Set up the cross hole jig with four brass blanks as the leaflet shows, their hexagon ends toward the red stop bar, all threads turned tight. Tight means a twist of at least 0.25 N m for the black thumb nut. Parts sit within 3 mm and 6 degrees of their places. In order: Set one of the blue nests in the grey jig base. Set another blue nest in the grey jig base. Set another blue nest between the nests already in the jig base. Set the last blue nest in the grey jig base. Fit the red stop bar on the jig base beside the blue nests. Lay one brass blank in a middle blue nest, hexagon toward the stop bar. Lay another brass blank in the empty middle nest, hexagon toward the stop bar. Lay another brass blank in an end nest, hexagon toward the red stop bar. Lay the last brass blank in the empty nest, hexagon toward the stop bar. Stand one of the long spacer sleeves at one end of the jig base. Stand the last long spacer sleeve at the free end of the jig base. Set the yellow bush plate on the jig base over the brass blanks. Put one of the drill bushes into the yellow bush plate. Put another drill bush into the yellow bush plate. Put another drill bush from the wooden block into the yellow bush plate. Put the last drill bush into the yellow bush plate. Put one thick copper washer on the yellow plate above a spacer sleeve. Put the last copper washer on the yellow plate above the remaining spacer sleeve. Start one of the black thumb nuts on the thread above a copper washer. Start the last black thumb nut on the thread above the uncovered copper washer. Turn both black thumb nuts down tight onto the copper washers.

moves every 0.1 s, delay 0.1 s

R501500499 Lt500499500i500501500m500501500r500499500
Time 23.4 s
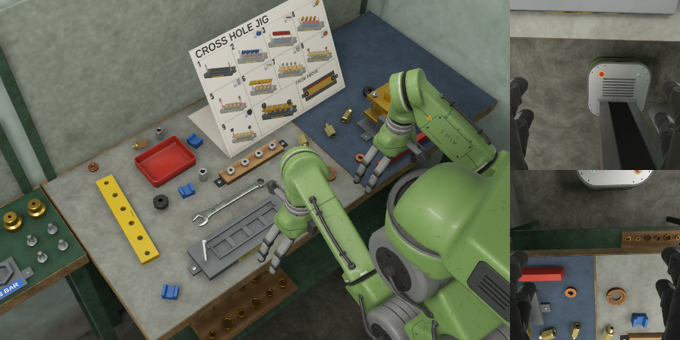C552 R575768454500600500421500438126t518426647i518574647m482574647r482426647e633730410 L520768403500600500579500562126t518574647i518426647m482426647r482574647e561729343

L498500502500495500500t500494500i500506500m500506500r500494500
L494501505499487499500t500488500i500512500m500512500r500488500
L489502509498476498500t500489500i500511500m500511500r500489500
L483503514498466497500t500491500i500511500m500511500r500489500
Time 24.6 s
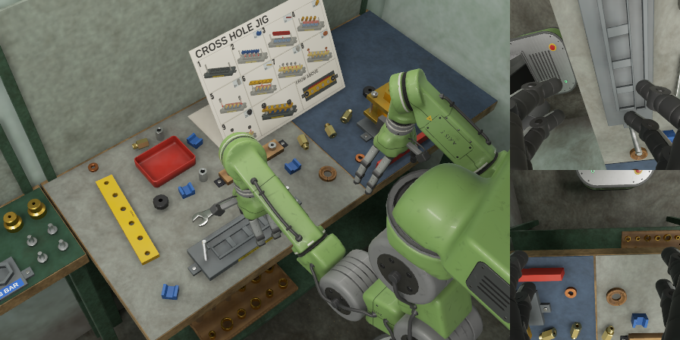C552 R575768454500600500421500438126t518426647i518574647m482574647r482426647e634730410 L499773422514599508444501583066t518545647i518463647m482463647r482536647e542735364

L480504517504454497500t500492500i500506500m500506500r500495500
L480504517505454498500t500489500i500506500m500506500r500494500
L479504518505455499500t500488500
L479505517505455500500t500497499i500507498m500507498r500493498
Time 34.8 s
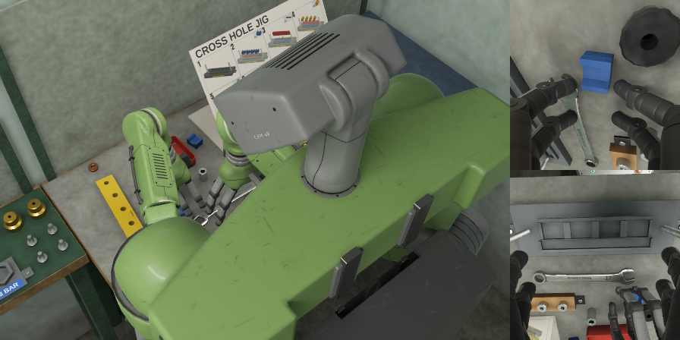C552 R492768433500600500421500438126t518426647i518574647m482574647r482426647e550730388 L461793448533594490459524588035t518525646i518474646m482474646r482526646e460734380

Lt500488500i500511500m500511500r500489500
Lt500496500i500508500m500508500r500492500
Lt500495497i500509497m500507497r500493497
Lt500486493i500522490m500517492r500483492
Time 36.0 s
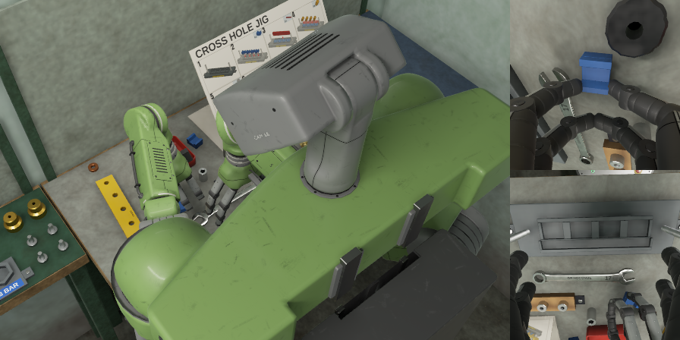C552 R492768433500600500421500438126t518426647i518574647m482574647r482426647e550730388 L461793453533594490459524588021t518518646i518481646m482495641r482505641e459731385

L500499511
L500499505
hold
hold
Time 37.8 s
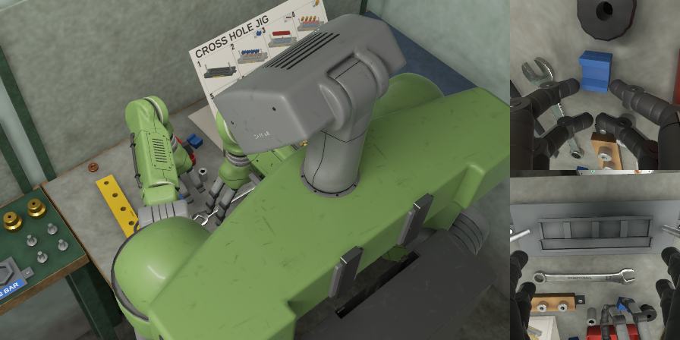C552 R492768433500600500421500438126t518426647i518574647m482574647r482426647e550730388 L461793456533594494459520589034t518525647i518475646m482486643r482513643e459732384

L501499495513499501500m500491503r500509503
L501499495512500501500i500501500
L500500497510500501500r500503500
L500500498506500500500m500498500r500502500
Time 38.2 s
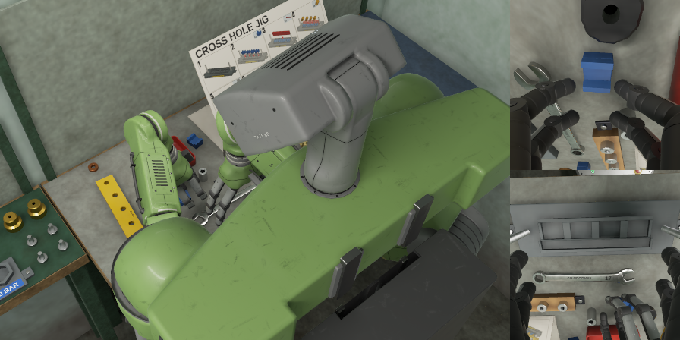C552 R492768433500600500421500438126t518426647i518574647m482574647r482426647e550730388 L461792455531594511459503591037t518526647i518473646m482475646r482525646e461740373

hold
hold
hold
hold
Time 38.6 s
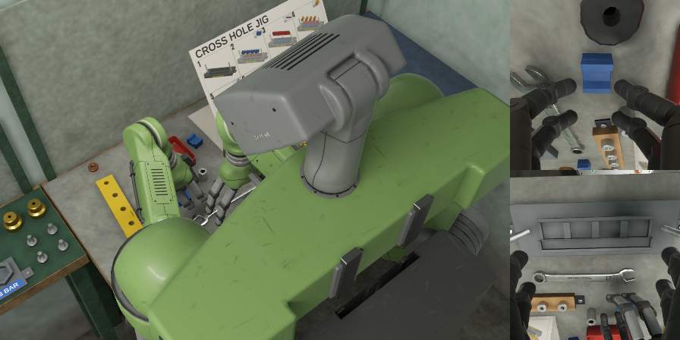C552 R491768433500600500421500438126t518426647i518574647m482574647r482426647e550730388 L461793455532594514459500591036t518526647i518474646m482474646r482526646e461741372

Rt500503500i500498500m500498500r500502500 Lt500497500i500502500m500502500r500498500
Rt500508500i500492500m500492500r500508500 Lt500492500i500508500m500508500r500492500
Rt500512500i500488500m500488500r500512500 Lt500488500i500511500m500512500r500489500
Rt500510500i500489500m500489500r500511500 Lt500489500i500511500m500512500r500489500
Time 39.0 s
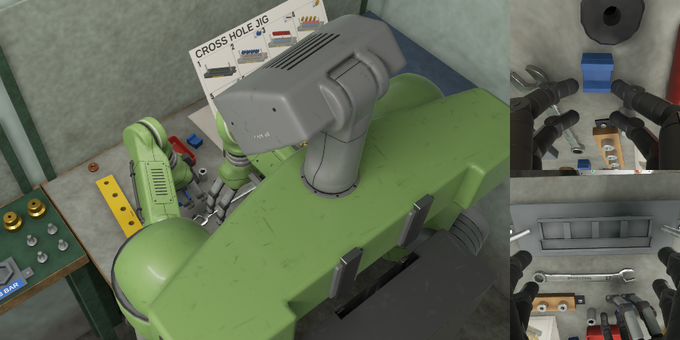C552 R492768433500600500421500438120t518432647i518568647m482568647r482432647e550730388 L461793455532594514459500591027t518521647i518478646m482478647r482522646e461741372

Rt500508500i500489500m500489500r500511500 Lt500497498i500505498m500505498r500495498
Rt500505500i500489500m500489500r500511500 Lt500488493i500520491m500514492r500485492
Rt500505500i500489500m500489500r500511500 Lt500479489i500532483m500524486r500476486
Rt500506500i500489500m500489500r500511500 Lt500477489i500532483m500523487r500477487
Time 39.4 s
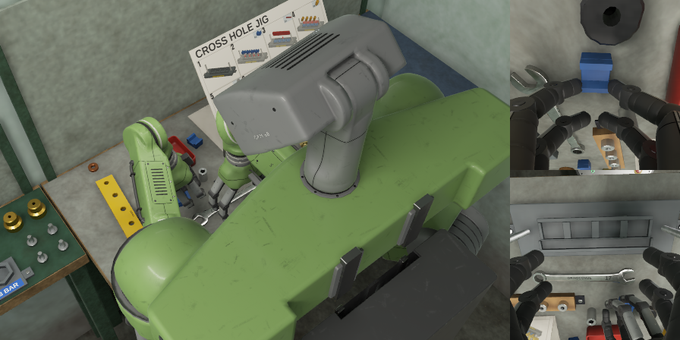C552 R491768433500600500421500438095t518443647i518554647m482554647r482446647e550730388 L461793455532594514459500591022t518518646i518481646m482492642r482508642e461741372

Rt500507500i500489500m500489500r500511500 Lt500475488i500534482m500519490r500481490
Rt500508500i500489500m500489500r500511500 Li500534483
Rt500508500i500489500m500489500r500511500
Rt500509500i500488500m500488500r500512500
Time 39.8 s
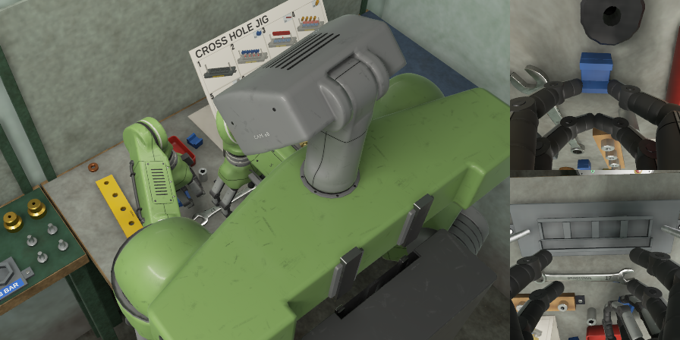C552 R492768433500600500421500438073t518452647i518540647m482540647r482460647e550730388 L461793455532594514459500591021t518518646i518481646m482495641r482505641e461741372

Rt500509500i500495500m500495500r500505500
Rt500509500i500494500m500494500r500506500
Rt500512500
Rt500505499i500489498m500489498r500511498
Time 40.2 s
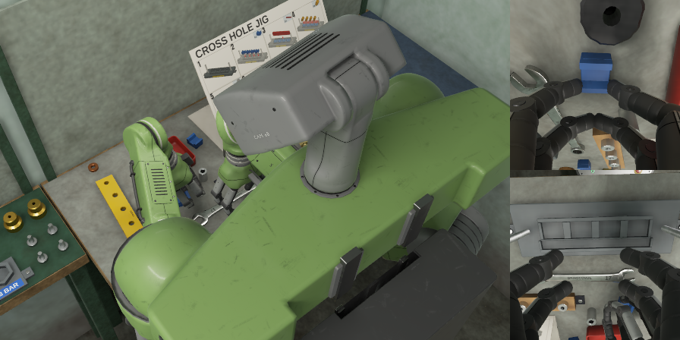C552 R492768433500600500421500438053t518463647i518532647m482532647r482468647e550730388 L461793455532594514459500591021t518518646i518481646m482495641r482505641e461741372

Ri500498499m500498499r500502499
Rt500503499i500498499m500498499r500502499
R501499501i500504501m500504501r500496501 L500498499
R503499509500503500500t500503501 L500491499
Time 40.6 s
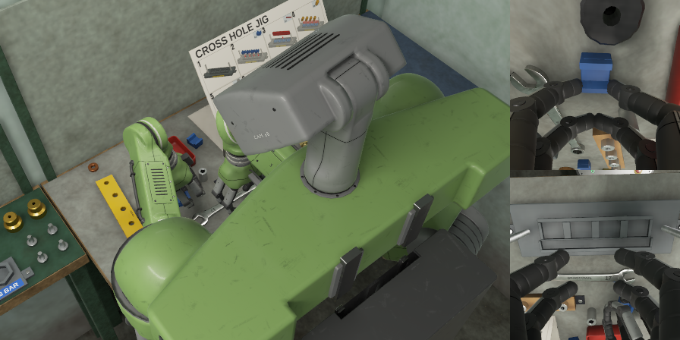C552 R492768433500600500421500438042t518469646i518527646m482527646r482473646e550730388 L461793455532594514459500591021t518518646i518481646m482495641r482505641e461741372

R505499520500506500500 L501484496
R508498535500509500500i500501500m500501500r500499500 L508484486500498500500
R510497546501512500500 L518488475500495500500
R512496553501515500500 L526489465500494500500
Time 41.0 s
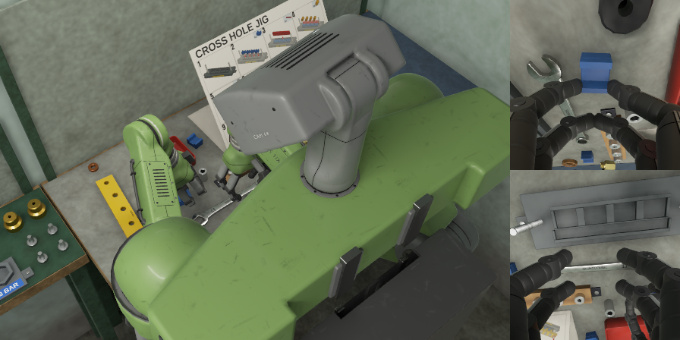C552 R494767444500600499415500447043t518471647i518530647m482530647r482471647e547729392 L463787452531594515457500590021t518518646i518481646m482495641r482505641e462741370

R512496555501515500500 L531488458500493500500
R511496551501514500500 L533487454499492500500
R510497543501512500500 L532488455499492500500
R507498532501509500500 L529492460499493500500
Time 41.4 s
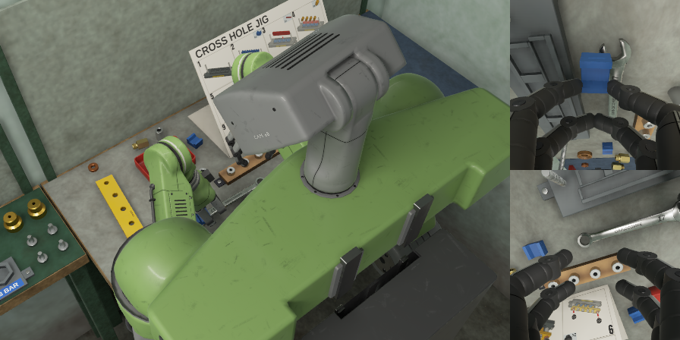C552 R500766469500600499405499468043t518471647i518530647m482530647r482470647e539727407 L478781432528594519445499584021t518518646i518481646m482495641r482505641e470749348

R504499521502506500500 L525498465499495500500
R502499510 L519502474499496500500
R501499502501501500500 L512504483
L506503491500499499500
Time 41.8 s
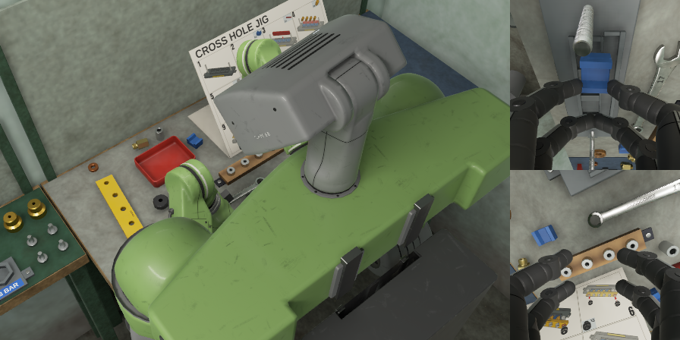C552 R501766475500600500404500473043t518471647i518530647m482530647r482470647e537727411 L485781421527594521440499580021t518518646i518481646m482495641r482505641e473751337

R500499499
hold
L500500499499500500500
hold
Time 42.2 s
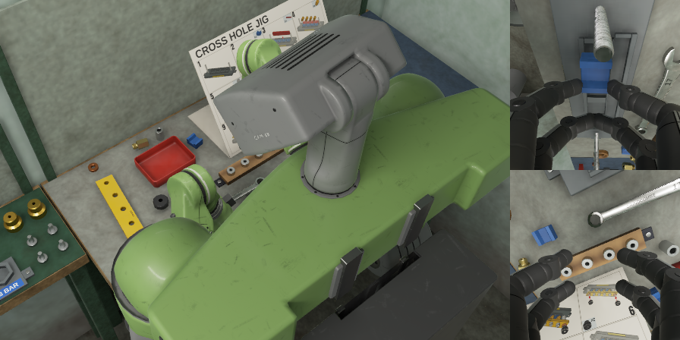C552 R501766475500600500404500473043t518471647i518530647m482530647r482470647e537727411 L486782420527594521440500580021t518518646i518481646m482495641r482505641e473751335

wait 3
R500499498
hold
R500499498
hold
hold
L499501499505499494500
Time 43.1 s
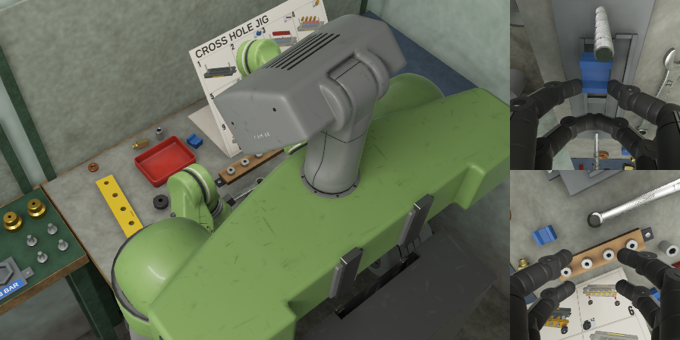C552 R501766475500600500404500473043t518471647i518530647m482530647r482470647e537727411 L486782420527594520440500580021t518518646i518481646m482495641r482505641e473751335

L497503499510497489500
L497504499508497491500
L499504499
L500505499
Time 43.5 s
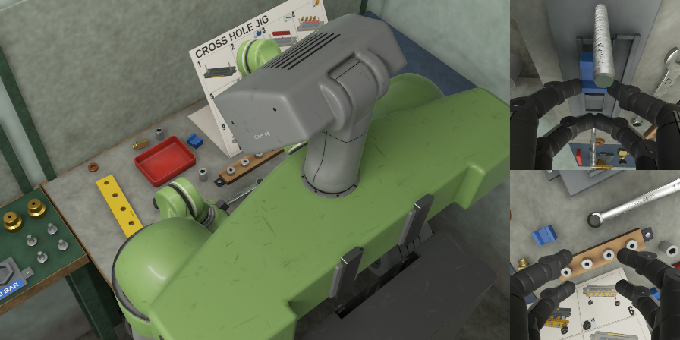C552 R501766475500600500404500473043t518471647i518530647m482530647r482470647e537727411 L485784420537588530437500578021t518518646i518481646m482495641r482505641e473754329

L500506499
L499505498
R501499499 L498503497
L498502497
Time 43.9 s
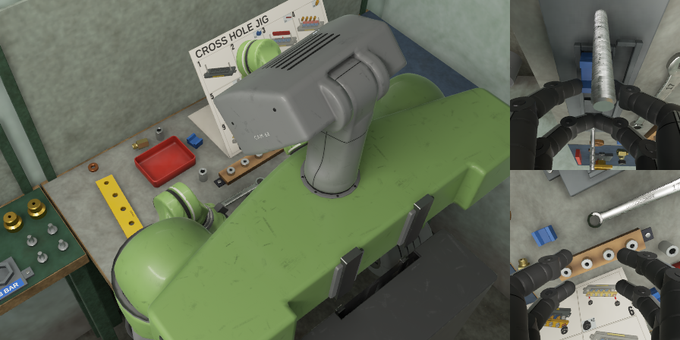C552 R501766475500600500404500473043t518471647i518530647m482530647r482470647e537727411 L485786420537588530437500578021t518518646i518481646m482495641r482505641e473754329

L500503498
L501504500
L502505501
hold
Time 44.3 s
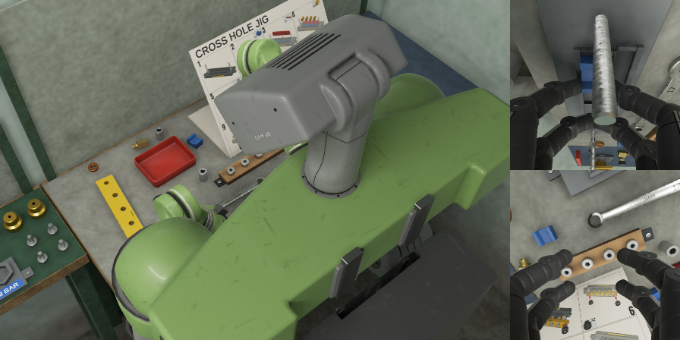C552 R501766475500600500404500473043t518471647i518530647m482530647r482470647e537727411 L485788420537588530437500578021t518518646i518481646m482495641r482505641e473755328

hold
hold
R494494503503505500500e497497502 Lt500487495i500519493m500510495r500490495
R485487507506511501500e494496504 L500499499t500499500i500501500m500501500r500499500
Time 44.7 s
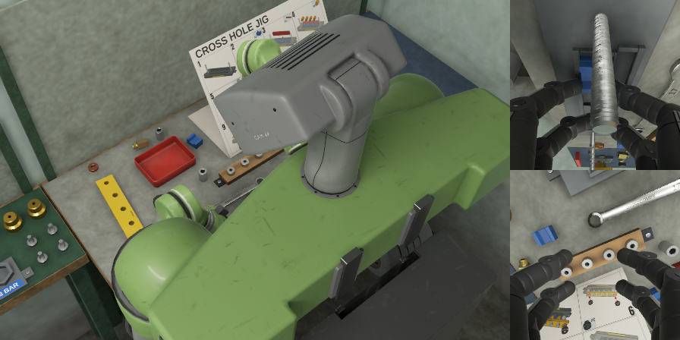C552 R501766475500600500403500474043t518471647i518530647m482530647r482470647e537727411 L486788420537588530437500578021t518518646i518481646m482495641r482505641e473754328

R474480513511518502500e487497506 Lt500501500i500499500m500499500r500501500
R466475518514523501500e479499511 Lt500501500i500499500m500499500r500501500e500502501
R460470521516526500500 Lt500501500i500498500m500499500r500502500
R457469523517528499500 L500498499t500502500i500498500m500498500r500502500
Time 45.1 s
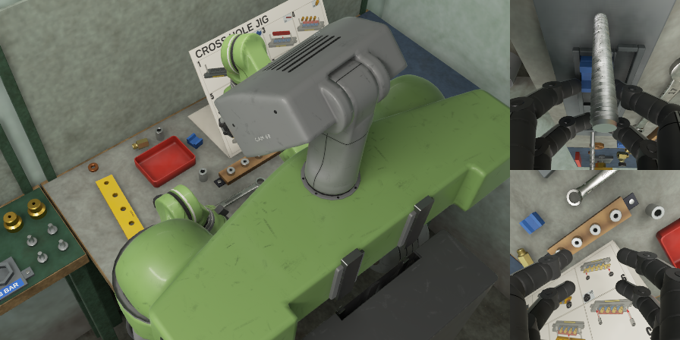C552 R491758481501599514400501498043t518471647i518530647m482530647r482470647e532726414 L486788420537588530437500578025t518520647i518479646m482493642r482507642e473755329

R456469523518529497500 L500489499t500506500i500494500m500489502r500511502
R457471523518528495500 L501480499i500495500m500486504r500514504
R459480522516526494500 L501477499t500502500i500498500m500487504r500513504
R463490520514524494500 L501480499m500491502r500509502
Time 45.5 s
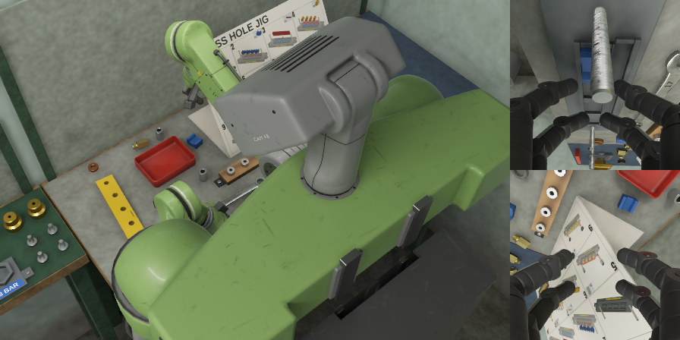C552 R473745492516592535408501539043t518471647i518530647m482530647r482470647e514720422 L486784421537588530437500578035t518525647i518475646m482484644r482516644e473754330

R471497515511518495500 L501488499m500495501r500505501
R481500510507512496500
R492506504504506498500 Lt500501500
R500513501
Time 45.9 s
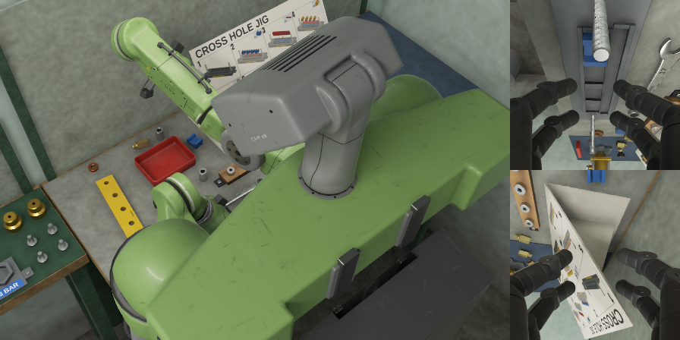C552 R460743500535584541423501564043t518471647i518530647m482530647r482470647e497711428 L485778420537588530437500578035t518525647i518475646m482476646r482524646e473753331

R503526499 Lm500499500
R502538499
R501551499e505520498
R501558500e504523498 Le500497501
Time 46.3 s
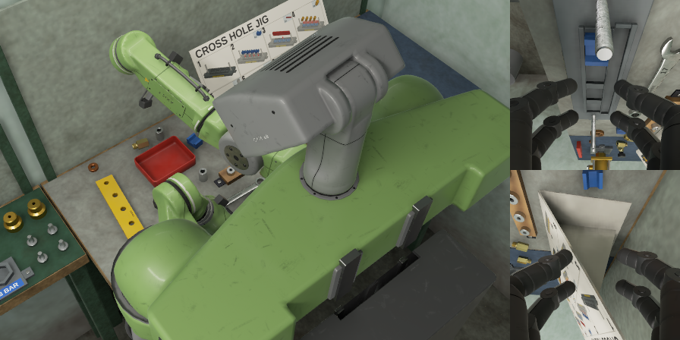C552 R460753500536583542424500565043t518471647i518530647m482530647r482470647e497716428 L486778420537588530437500578035t518526647i518475646m482475646r482525646e473753331

R501558499
R501553499
R501539499
R501526499
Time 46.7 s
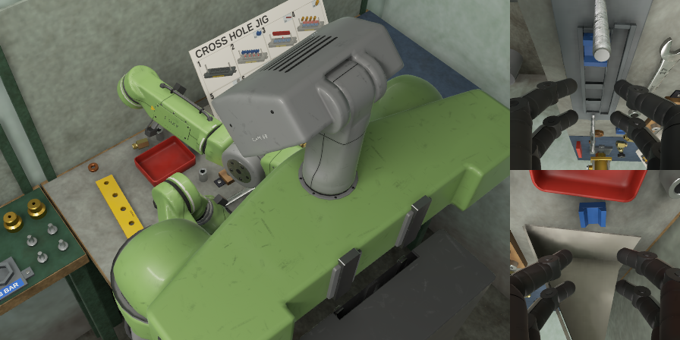C552 R460780500537583542424501565043t518471647i518530647m482530647r482470647e498726427 L486778420537588530437500578035t518526647i518475646m482475646r482525646e473752331

R501513499
R501503499
hold
hold
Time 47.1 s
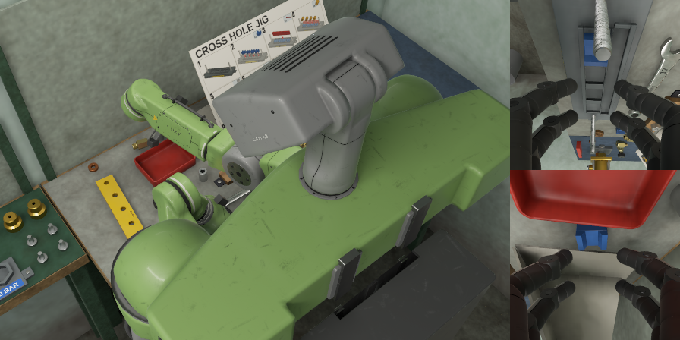C552 R460785500536583542424500565043t518471647i518530647m482530647r482470647e498727427 L486778420537588530437500578035t518526647i518475646m482475646r482525646e473752331

hold
hold
hold
R501499500
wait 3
R505500501
R509502503
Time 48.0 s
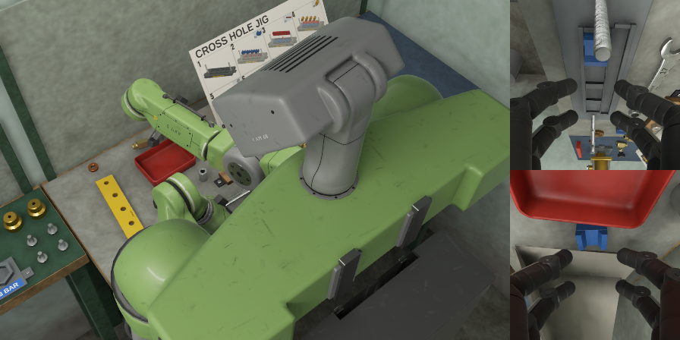C552 R460785500536583542424500565043t518471647i518530647m482530647r482470647e499727427 L486778420537588530437500578035t518526647i518475646m482475646r482525646e473752331

R507505503
R503509501
R501511499
R500510499
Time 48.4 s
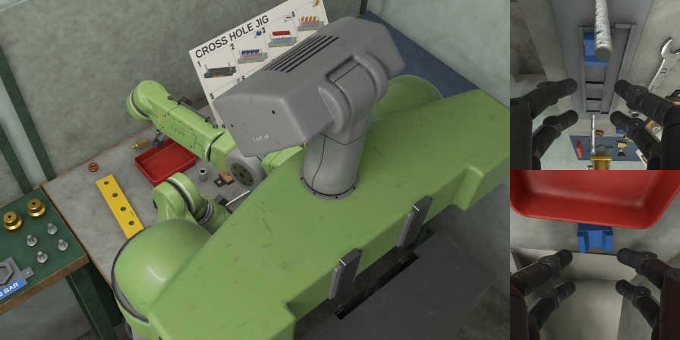C552 R462789502536583542424500565043t518471647i518530647m482530647r482470647e500728428 L486778420537588530437500578035t518526647i518475646m482475646r482525646e473752331

R500507499
R501505499
hold
hold
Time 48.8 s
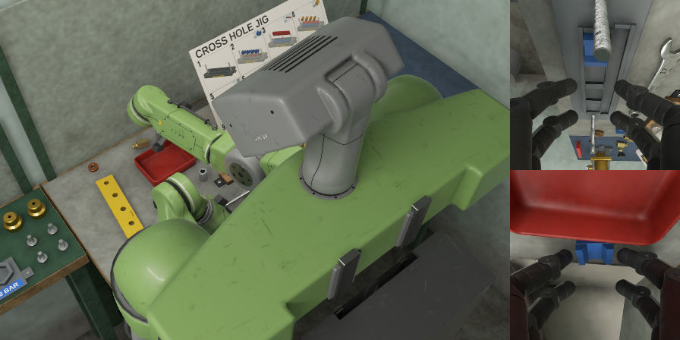C552 R462792502536583542424500565043t518471647i518530647m482530647r482470647e499728428 L486778420537588530437500578035t518526647i518475646m482475646r482525646e473752331

hold
Rt500507500i500494500m500494500r500506500
Rt500512500i500488500m500488500r500511500
Rt500512500i500488500m500488500r500512500
Rt500502499i500499499m500499499r500501499
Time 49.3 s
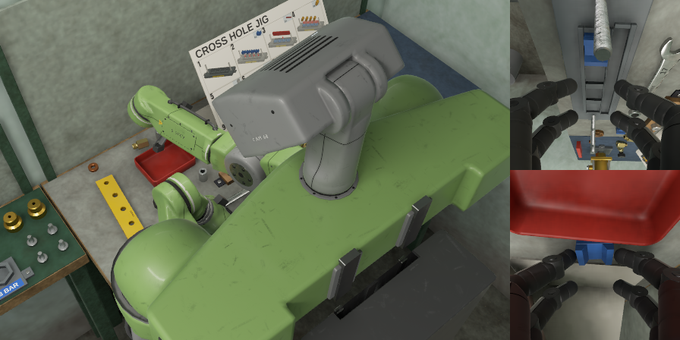C552 R462792502536583542424500565032t518477647i518525647m482525647r482475647e499728428 L486778420537588530437500578035t518526647i518475646m482475646r482525646e473752331

Rt500510495i500485494m500490495r500510495
Rt500519491i500472487m500478489r500522489
Rt500525488i500464482m500470485r500530485
Ri500465483m500479490r500521490
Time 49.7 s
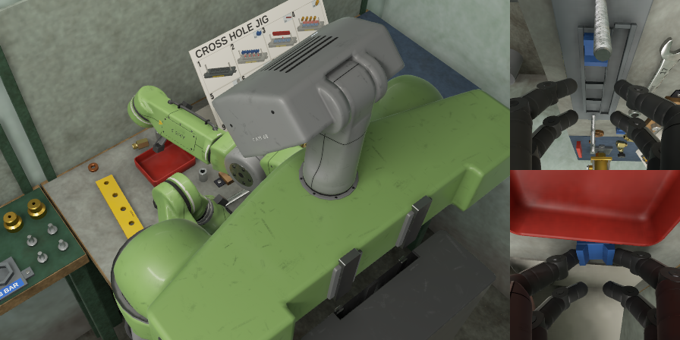C552 R462792502536583542424500565029t518479646i518523646m482511642r482489642e499728428 L486778420537588530437500578035t518526647i518475646m482475646r482525646e473752331

R501496499t500526488i500463482m500484492r500516492 L495497501500499501500
R501493498 L485492504499497502500
R500489498t500526489r500516492 L470487508498494502500
R498485497 L454484512496491503500
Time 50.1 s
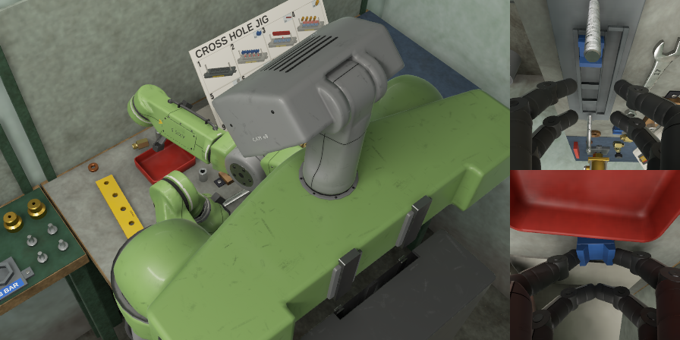C552 R462791502536583542424500565027t518480646i518523646m482505640r482495640e500728428 L483777421535589530436500577035t518526647i518475646m482475646r482525646e472752332

R496481496 L443486511495489505500
R495480494 L437490509495487506500
R495483489500496500500 L435493503494486506500
R496488479500490500500 L435494497493485505500
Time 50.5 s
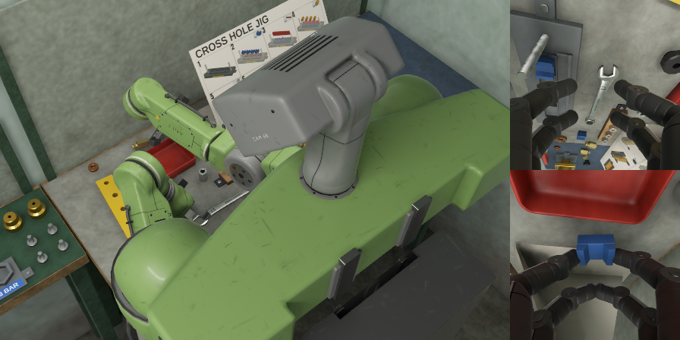C552 R460784500536583542424500565027t518480646i518523646m482505640r482495640e499727427 L459772426526592529425500566035t518526647i518475646m482475646r482525646e467747343

R496493465500480500500 L436495491493484505500
R494495450500470500500 L437495484493484506500
R494496439500464500500 L439494476492484506500
R493498435500461500500 L442494469492484505500
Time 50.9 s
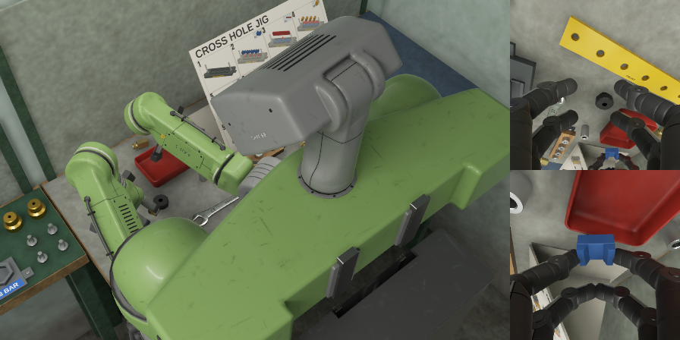C552 R457780487522584550408500540027t518480646i518523646m482505640r482495641e508738414 L431770423514596524412501547035t518526647i518475646m482475646r482525646e460742349

R491500435500459499500e524516478 L446495463491484504500e486480496
R491502436500459499500 L450496458491484503500
R492503439500461501500 L454496453492485503500
R493504444500464501500 L459496448492486502500
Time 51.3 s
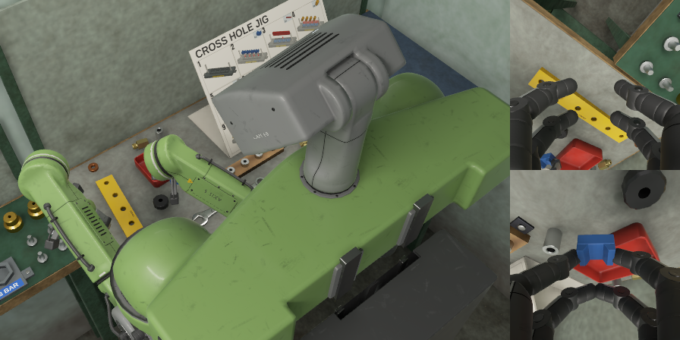C552 R452779459491584554402500482027t518480646i518523646m482505640r482495641e527748397 L406768408504599514403501525035t518526647i518475646m482475646r482525646e453734348

R493501455500471500500 L465495447492487502500
R495501467499479500500 L471496449492488502500
R497500480499487500500 L478498457494491501500
L485499469495493500500
